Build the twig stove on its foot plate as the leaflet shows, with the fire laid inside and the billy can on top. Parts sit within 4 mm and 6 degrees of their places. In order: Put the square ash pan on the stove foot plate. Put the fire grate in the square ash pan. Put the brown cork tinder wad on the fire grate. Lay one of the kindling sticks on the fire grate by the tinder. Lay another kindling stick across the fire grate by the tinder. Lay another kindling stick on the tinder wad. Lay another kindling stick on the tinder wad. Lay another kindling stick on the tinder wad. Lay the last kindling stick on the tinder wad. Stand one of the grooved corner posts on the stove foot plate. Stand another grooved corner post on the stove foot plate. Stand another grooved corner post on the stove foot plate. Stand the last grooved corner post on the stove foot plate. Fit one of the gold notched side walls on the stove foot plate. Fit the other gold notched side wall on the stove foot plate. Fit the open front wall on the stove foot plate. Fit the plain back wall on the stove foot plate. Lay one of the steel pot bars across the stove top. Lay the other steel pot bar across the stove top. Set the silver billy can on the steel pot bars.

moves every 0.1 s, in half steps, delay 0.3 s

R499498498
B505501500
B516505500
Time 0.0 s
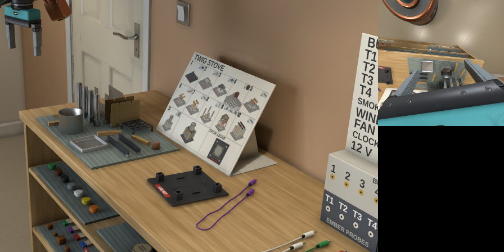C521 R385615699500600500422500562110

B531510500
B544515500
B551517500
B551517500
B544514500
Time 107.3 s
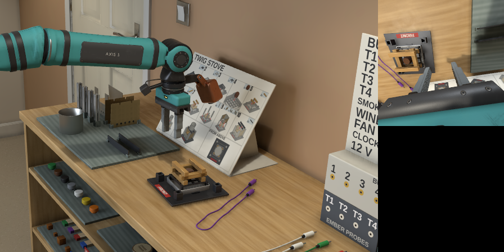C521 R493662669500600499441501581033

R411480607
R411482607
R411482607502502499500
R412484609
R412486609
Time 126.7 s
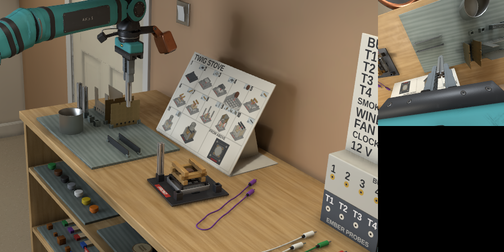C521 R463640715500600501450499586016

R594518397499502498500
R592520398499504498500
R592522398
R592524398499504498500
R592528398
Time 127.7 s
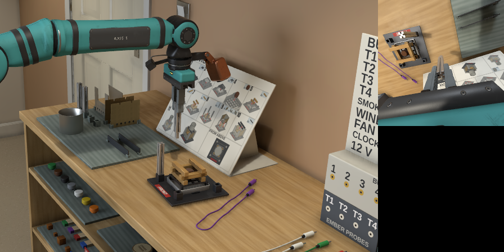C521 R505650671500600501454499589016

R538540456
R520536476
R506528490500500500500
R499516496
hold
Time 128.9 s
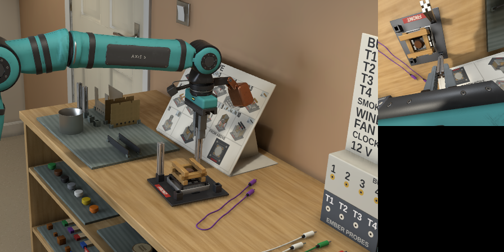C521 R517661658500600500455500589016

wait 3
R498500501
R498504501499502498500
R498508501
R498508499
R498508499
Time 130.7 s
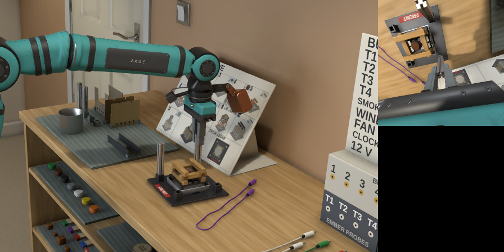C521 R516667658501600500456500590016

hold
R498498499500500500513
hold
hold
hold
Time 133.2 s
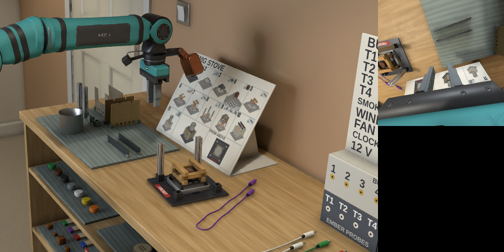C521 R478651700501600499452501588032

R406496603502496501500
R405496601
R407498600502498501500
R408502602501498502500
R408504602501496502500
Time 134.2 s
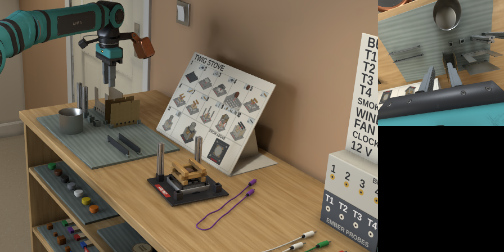C521 R439651743501600499448501585032

R431520575
R446522559
R464524537
R480522518
R493516506
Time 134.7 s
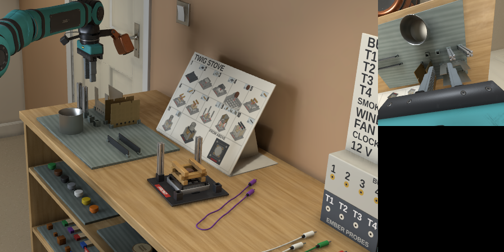C521 R422655762500600500446500584032

hold
hold
hold
R499498496500498500500
hold
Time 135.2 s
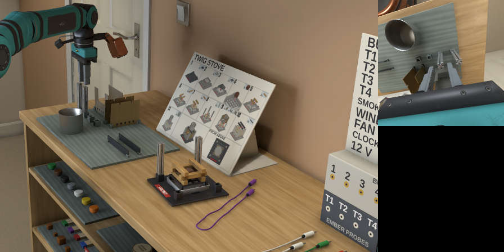C521 R418658766500600500446500584032

R501502496
R503512497
R503526497
R501538498
R501540496
R501534496
R501526496
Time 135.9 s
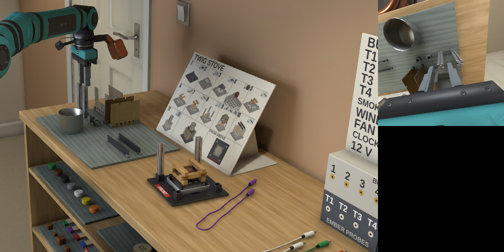C521 R418661766500600500446500584032

R499518496
R499510498
hold
hold
R501498498500500500475
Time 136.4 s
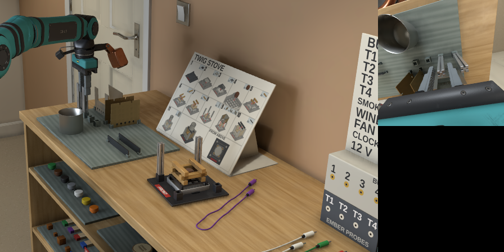C521 R418668766500600500446500584032

hold
hold
hold
hold
hold
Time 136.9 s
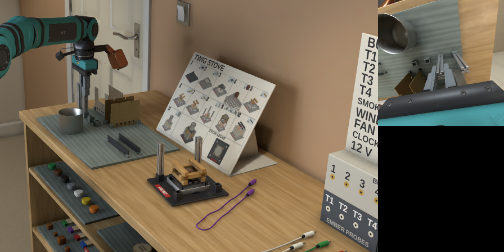C521 R418669766500600500446500584016

hold
hold
R503498495
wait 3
R501490496
R501480496
R501464496
R503450495
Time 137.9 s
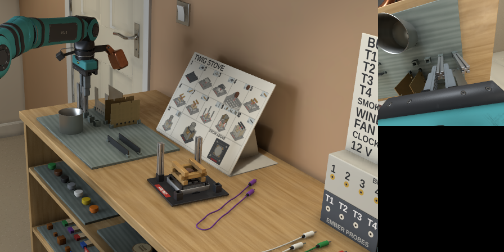C521 R419669766500600500446499584016

R505444488
R512442476
R523440456
R537440432500502500500
R550442410
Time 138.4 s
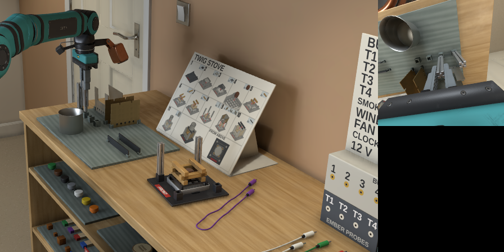C521 R419661765500600500446500584016

R556444395500502500500
R562450387500502500500
R564454385
R565458382499504498500
R565460382
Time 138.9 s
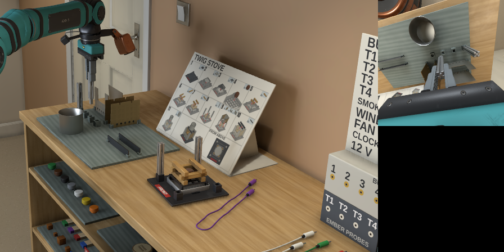C521 R428650749500600500446500584016

R565464381
R565466381498502501500
R565470381
R565472381500502500500
R565474381499502498500
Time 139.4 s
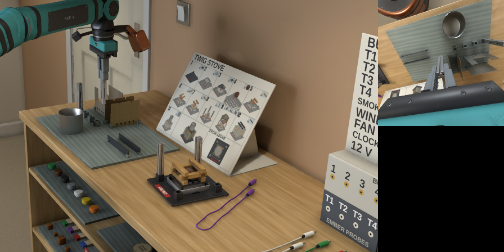C521 R442642725500600501448499585016

R564476379499504498500
R567478380
R567480380
R567482380498502499500
R566484378
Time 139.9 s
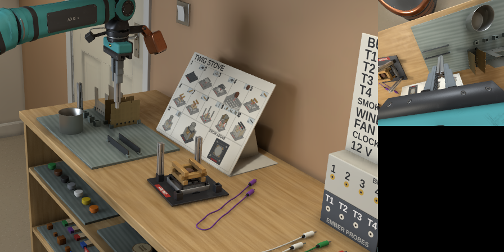C521 R456636700500600501450499587016

R566486378498504499500
R566490378
R567494380
R567498380499502498500
R566500378
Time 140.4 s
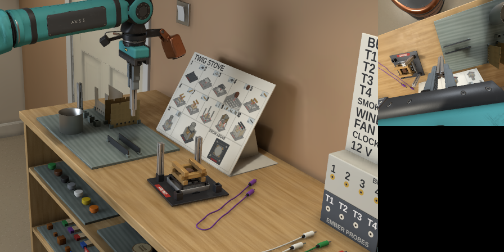C521 R470633675500600500452499588016

R566504378499504498500
R566510378
R567516380
R565526382498502499500
R564536385
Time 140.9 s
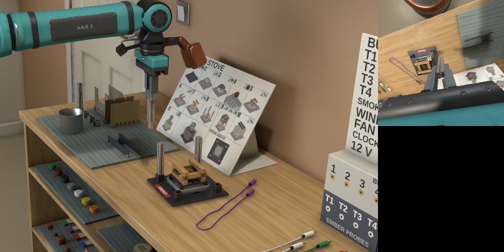C521 R483633653500600501453499588016

R560552392498502499500
R552566403
R540580427
R527586449498502501500
R513580473
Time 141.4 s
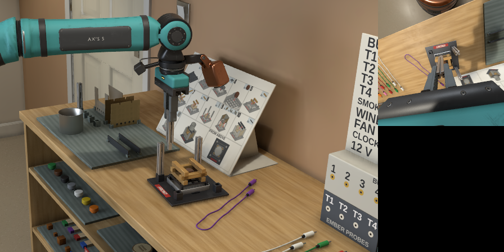C521 R497640628500600501455500589016

R505568488
R499550496499500498500
R498534499
R498518501
R498508501
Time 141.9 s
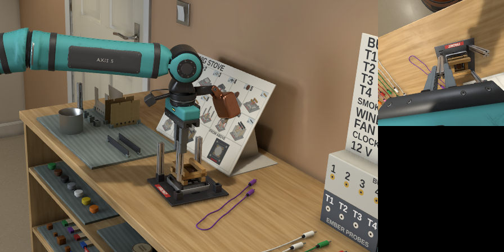C521 R503658618500600500456500590016

hold
hold
hold
R498496499
hold
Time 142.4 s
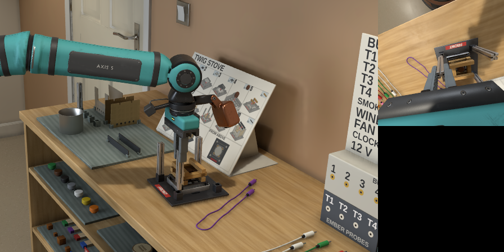C521 R504661618500600500455500590016

R496496499
R494496502
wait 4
R498500499
R496504501502500499500
R496508501
R496508501
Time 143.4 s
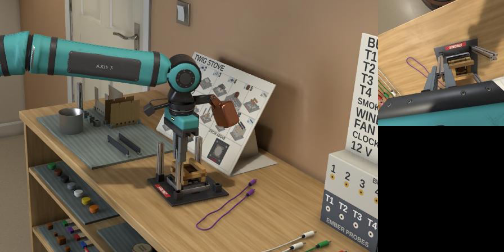C521 R503661618500600500455500590016

R496508501
R498508501
R498510501
R498510499
R496512499
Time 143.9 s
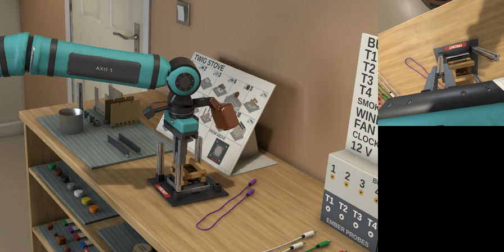C521 R503664618501600501455500590016

R496512499
R498512501
R498510501
R498512501
R496508499
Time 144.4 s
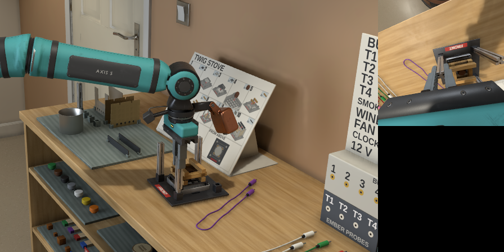C521 R503667618501600501455500590016

R496504499
hold
hold
R498500499500500500513
hold
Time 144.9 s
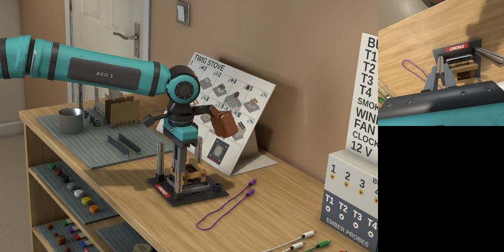C521 R503669618501600501455500590016

hold
hold
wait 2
R498484501500500500503
R498470501
R498454501
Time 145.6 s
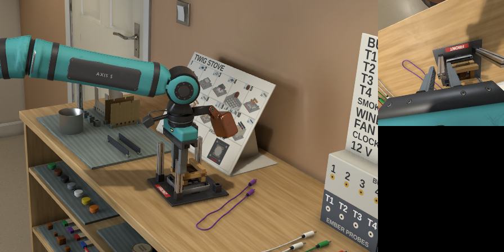C521 R503669618501600501455500590029

R496446501
R489448513500498500500
R481456528
R467464553
R454470575
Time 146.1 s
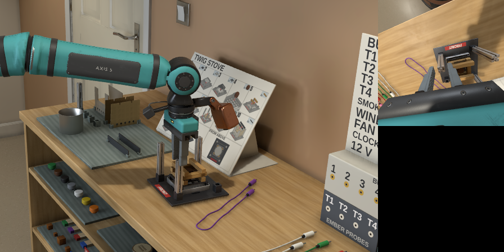C521 R503661618501600501455500589032

R442474597500498500500
R435478611
R431480619
R430482621501498502500
R430484621
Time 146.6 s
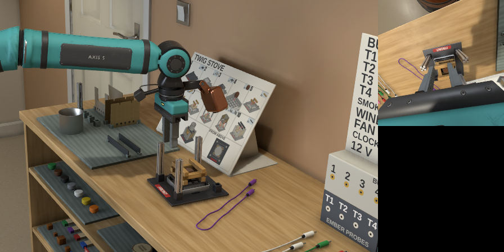C521 R494655634501600500454500589032

R430488621502496501500
R428488622
R427490620
R428490622502498499500
R428492622
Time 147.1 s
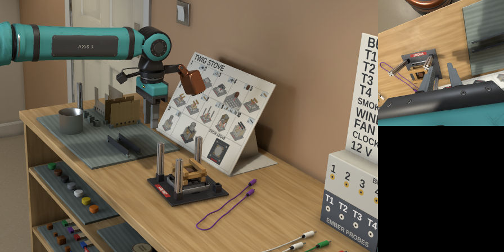C521 R481652657500600500453500588032

R428492622501498502500
R428494622501498502500
R430494621
R430494621502498501500
R430496621502498501500
